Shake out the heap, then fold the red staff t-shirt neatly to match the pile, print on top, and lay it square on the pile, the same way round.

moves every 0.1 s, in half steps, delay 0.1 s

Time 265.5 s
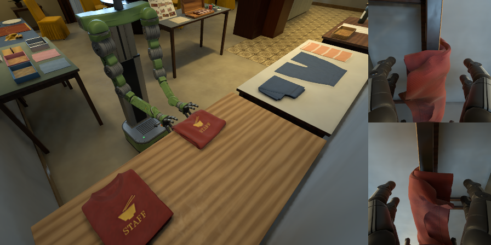C545 R480729462569496428502600496126t519428646i518572647m482573647r482428646e374704545 L517729495569496428497400503126t519572646i518428646m482428647r482572647e440703606

R514492484498500497500 L514494484499500498500
R509492492t500501500i500499500r500501500 L508494490497500499500t500499500i500501500m500501500r500499500
R503490498m500498500 L503490498
R500488500t500503500i500498500m500497500r500503500 L501488502499500498500t500497500i500503500m500503500r500497500
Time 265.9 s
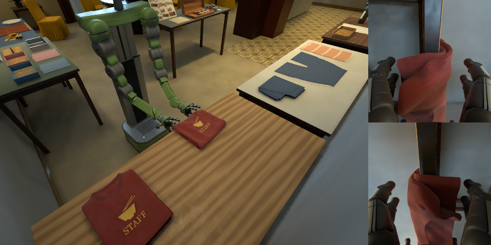C545 R483728459569493428504600495126t519428646i518572647m482573647r482428647e379703542 L520728492569494428496400505126t519572646i518428646m482428647r482572647e443702601

R497488502t500504502i500496502m500495502r500505502 L498486504t500495502i500506502m500506502r500494502
R498486504t500510503i500486504m500487504r500514504 L496486505t500498500i500503500m500502500r500498500
R494486506t500502500i500498500m500499500r500501500 L494488506t500496501i500507502m500506502r500494502
R492488510t500507501i500488502m500488502r500512502 L494488506t500489502i500518503m500518503r500482503
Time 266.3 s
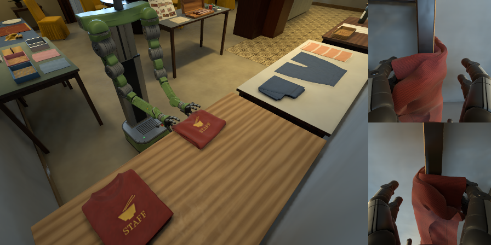C545 R482725459569494428504600495114t519435649i518564649m482564649r482436649e378703542 L519725493569493428495400505120t519568647i518432647m482432647r482568647e443702602

R490490511t500496498i500506497m500505497r500495497 L491488508t500498499i500501499m500502499r500498499
R488490512t500501499i500501498m500501498r500499498 L488490512t500494501i500510501m500509501r500491501
R488490512t500501498m500502497r500498497 L487488513t500504498i500494497m500493497r500507497
R491488512t500505499i500498499m500498499r500502499 L488490512t500499499i500499498m500499498r500501498
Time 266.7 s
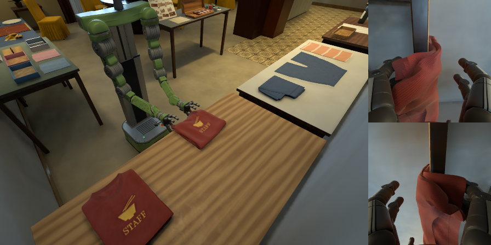C545 R481724461569494428504600495115t519434647i518565648m482564648r482436648e375704544 L518723494569493428495400505106t519563647i518441648m482440649r482560649e441703604

R490490511i500497500m500496500r500503500 L492488510500500500500t500497500i500503500m500503500r500497500
R492488510t500504500i500496500m500495500r500504500 L492488510501500502500t500485501i500520501m500520501r500480501
R494488509501500502500i500496500r500504500 L491488508501500502500t500497500i500501500m500502500r500498500
R494488509i500496500m500496500r500505500 L491488508503500501500t500493500i500507500m500507500r500493500
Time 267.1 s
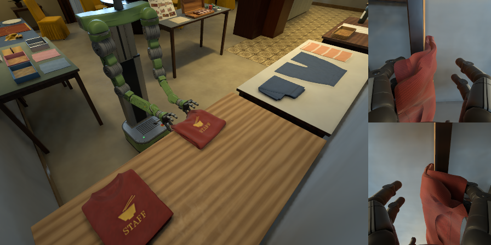C545 R479721463569494428504600496105t519440646i518561647m482560647r482440647e372704546 L516721496569494428496400504087t519554648i518451648m482450648r482550648e439704608

R493488507501500502500t500502500i500496500m500496500 L493488507t500504499i500493498m500494498r500506498
R493488507t500502500i500496500m500495500r500505500 L493490507501500502500t500501500i500503499m500502499r500498499
R494488506501500502500t500503500i500496500 L494488506t500488499i500520498m500519498r500481498
R496490505t500503500i500496500m500495500r500505500 L496490505501500502500t500494500i500504500m500503500r500497500
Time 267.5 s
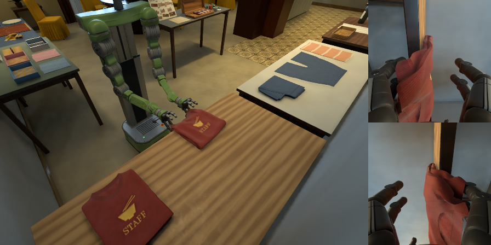C545 R477719464569496428503600497098t519443646i518556647m482555647r482445647e369704548 L514719498569496428497400503090t519555647i518449647m482449647r482551647e438704610

R498490504503500501500t500503500i500496500 L498490504t500487499i500512499m500512499r500488499
R496490505504500502500t500503500i500496500m500495500r500505500 L498488504504500502500t500501500i500492500m500494500r500507500
R495488503t500504500i500496500m500496500 L499490506
R497488502501500502500t500504500i500496500m500495500r500505500 L496488505501500502500t500502500i500495500m500496500r500505500
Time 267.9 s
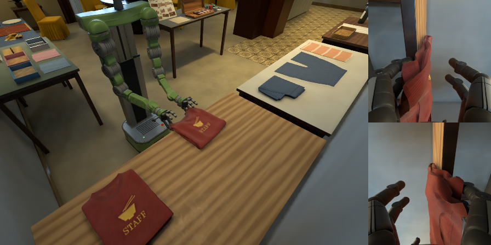C545 R477717465569498428501600499090t519447646i518552647m482550647r482450647e368704549 L514717498569499428499400501072t519545647i518457647m482457647r482543647e437704612

R498490504502500503500t500504500i500496500m500496500r500504500 L497490502502500503500
R498490504504500502500t500503500i500496500m500495500r500505500 L497490502t500498500i500503500m500502500r500498500
R498492504504500502500t500503500i500495500m500496500r500504500 L498490504504500502500t500497500i500505500m500505500r500495500
R499490503t500506500i500495500m500495500r500505500 L498490504t500489499i500516499m500516499r500484499
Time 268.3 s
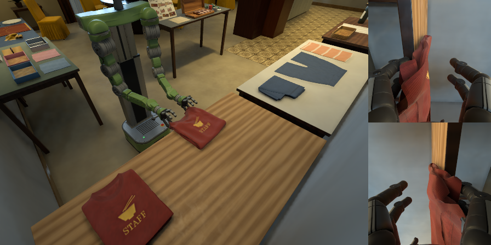C545 R476716465569501428499600500081t519451646i518548647m482546646r482454647e367704549 L513715499569500428501400500075t519546647i518455647m482454647r482546647e437703613

R499490503501500502500t500504500i500495500m500496500 L498490501501500502500t500496500i500504500m500504500r500497500
R498490501502500503500t500503500i500495500 L498492501502500503500t500491499i500513499m500512499r500488499
Ri500498500m500498500r500502500 Lt500502500i500495500m500496500r500504500
R498496501t500509500i500489499m500488499r500512499
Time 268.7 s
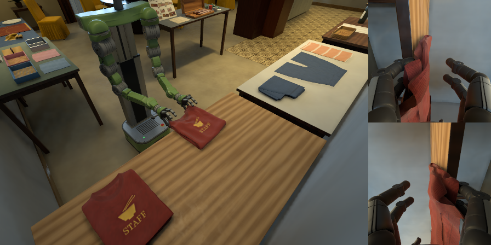C545 R476714465569504428497600502070t519456646i518542647m482542647r482459647e367703549 L513714499569504428503400497054t519536646i518467646m482466646r482535646e437702613

Rt500502500i500499500m500499500r500501500
Rt500505499i500492499m500493499r500507499 Lm500497500
Rt500499500i500504500m500505500r500495500
hold
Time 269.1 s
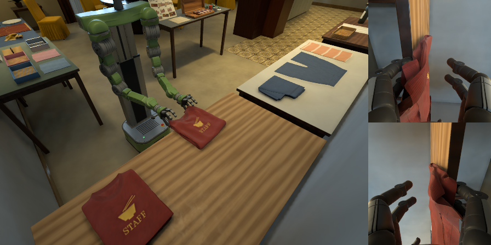C545 R476714465569504428497600502059t519461646i518536646m482536646r482465646e367703549 L513714499569504428503400497064t519540646i518460646m482460646r482540647e436702613

hold
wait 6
Ri500499500m500499500r500500501 Lt500499500i500501500m500501500r500499500
Rt500502500i500497500m500496500r500503500 Lt500498500i500504500m500503500r500497500
R498500501502500499500t500508499i500489499m500488499r500512499 L499498503t500492499i500511499m500511499r500489499
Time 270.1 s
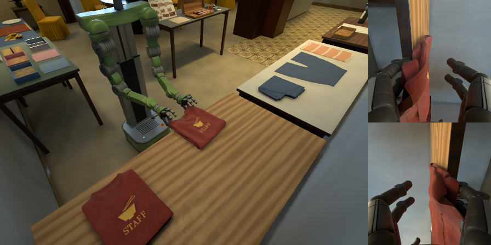C545 R476714465569504428497600502065t519460646i518540646m482540646r482460647e367703549 L513714499569504428503400497064t519540646i518460646m482460646r482540647e436702613

Rt500504500i500496500m500496500r500503500 Lt500499500i500501500m500501500r500499500
R498500504t500509499i500487498m500488498r500512498 Lt500490499i500513498m500513498r500487498
R498500504t500501501i500500501m500500501r500499501 L497500502t500499501i500500501m500500501r500500501
Rt500504500i500493500m500493500r500507500 L497500502502498499500t500495499i500508499m500508499r500492499
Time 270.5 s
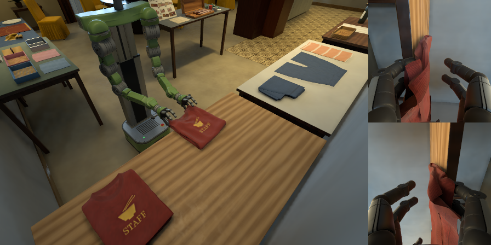C545 R476714466569504428497600503046t519468646i518530645m482531645r482470646e366703550 L513714499569504428503400497047t519532646i518469645m482469646r482531646e436702613

R498500501501500502500t500500501i500502501m500502501r500498501 Lt500500501i500498501m500499501r500502501
Rt500502500i500499500m500499500r500501500 L499500503t500498500i500501500m500502500r500499500
Rt500503500i500496500m500496500r500504500 Lt500497500i500504500m500504500r500495500
R499500503t500502500i500498500m500498500r500502500 L497500502501500502500t500498500i500501500m500502500r500498500
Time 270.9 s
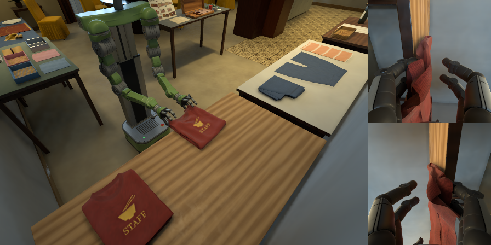C545 R476715466569505428496600504045t519470647i518530646m482530646r482471646e366703550 L513714499570504428503400496045t519530646i518470646m482470646r482529646e436702613

R498500504502500499500t500504499i500494499m500495499r500506499 L497500502t500496499i500505499m500505499r500495499
Rt500512497i500485496m500485496r500515496 Lt500489497i500515496m500516496r500485496
R498500501501500502500t500501500i500499500m500500501r500501500 L499502503501500502500t500497501i500503501m500503501r500499501
R498502501t500507499i500490498m500490498r500510498 Lt500494499i500508499m500509498r500492498
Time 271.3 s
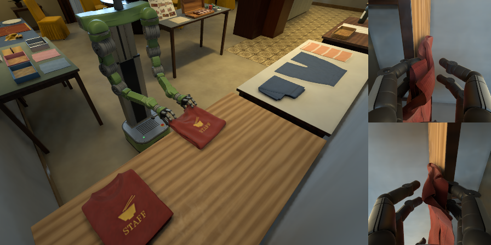C545 R476715466569506428497600504026t519478645i518520644m482520644r482481644e366703550 L512714499570505428504400496027t519522645i518480644m482480645r482519644e436702614

R497502502501500502500t500498502i500503502m500503502r500496502 L498502504t500502502i500497502m500497502r500504502
Rt500503500i500496500m500495499r500504500 L497502502503500501500t500497499i500505499m500505499r500495499
R499500503501500502500t500512496i500484494m500483494r500516494 Lt500490497i500515495m500515495r500485495
R499500503t500503500i500499501m500498501r500501501 L498500501501500502500t500497501i500501501m500502501r500499501
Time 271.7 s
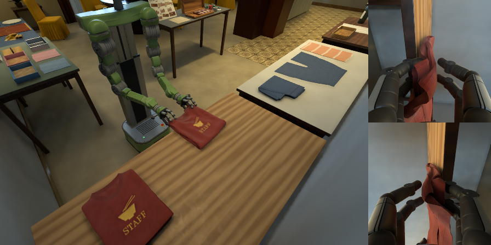C545 R475715466569507428495600505023t519479646i518518645m482519645r482482645e366702550 L512715500570507429505400494023t519521645i518482645m482482645r482518645e436702614

R497502502503500501500t500504499i500494499m500494499r500506499 L499502503t500499502
R497502502t500512496i500484493m500483493r500517493 L499502503501500502500t500496499i500506499m500507498r500493499
Rt500522490i500470483m500470483r500530483 Lt500484493i500524490m500525489r500476489
R499502503t500522489i500470482m500470482r500530482 L498500501t500482492i500527487m500528487r500472487
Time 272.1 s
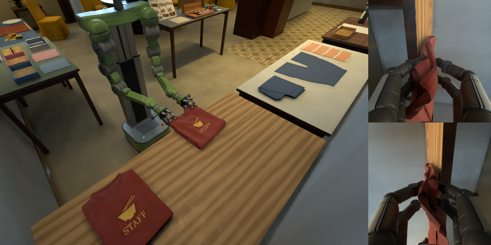C545 R475716466569509428495600507004t519488644i518508643m482510643r482491643e366702550 L512716500569509429506400494010t519514645i518488644m482488645r482512645e436702614

R499502503501500502500t500520490i500472484m500471483r500529483 L498502501t500481490i500527484m500531482r500469482
R498502501t500522488i500468480m500467480r500532480 L498502501t500479489i500529481m500534479r500466479
R498502501t500524486i500466477m500465477r500535477 L497502502t500478488i500531480m500535477r500465477
R498504501t500525485i500465476m500464476r500535476 L498502504501500502500t500476486i500533477m500537475r500463475
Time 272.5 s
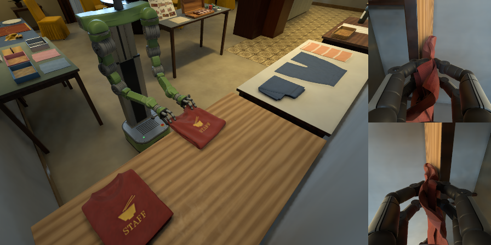C545 R475717466569509428494600507003t519490644i518508643m482510643r482491643e366702550 L512717500569509429506400494001t519510644i518493643m482490644r482510644e436702614

Ri500464475m500463475r500536475 L499502503i500535476m500538474r500462474
R499500503 Lt499475485m500539473
R499500503501500502500 L498500501502500499500i500535475r500461473
L498500501
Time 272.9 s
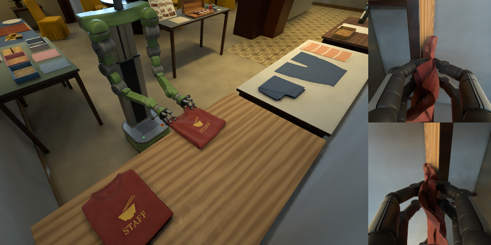C545 R475718467569510428494600507003t519490644i518508643m482510643r482491643e366702550 L512717500569510429507400493001t519510644i518493643m482490644r482510644e436702614

Lt500475485
R498500501t500526485
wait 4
Rr500537475
hold
hold
hold
R501482497501500502500e503504498 L502484499502500503500
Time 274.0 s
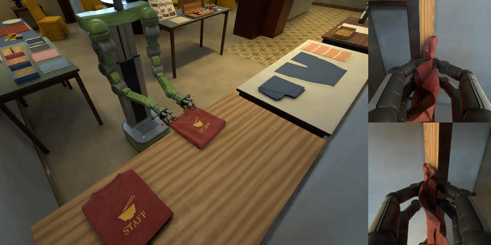C545 R475718466569510428493599508003t519490644i518508643m482510644r482492643e366702550 L512717500569510429507400493001t519510644i518493643m482490644r482510644e436702614

R503466493505502504500e505496497 L505470497506500506500e501494497
R505462492506500506500e507494496 L507466496506500506500e505492492
R506464494506500506500 L509466495505500504500
R506462491505500504500 L509468495506500506500
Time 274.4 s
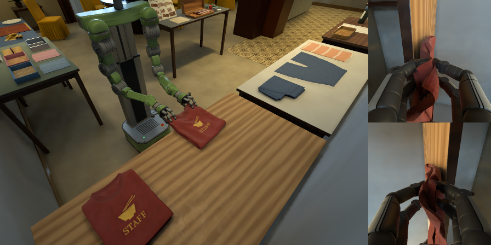C545 R476712465568515429490599511003t519490644i518508643m482510644r482492643e367701549 L513712499569515429510401489001t519510644i518493643m482490644r482510644e437700613

R506462491505500504500 L509468495506502506500
R506464491506500506500 L509468495506502506500
R506466491504500507500i500463474 L509468492506500506500
R508466490504500507500 L509470492506500506500
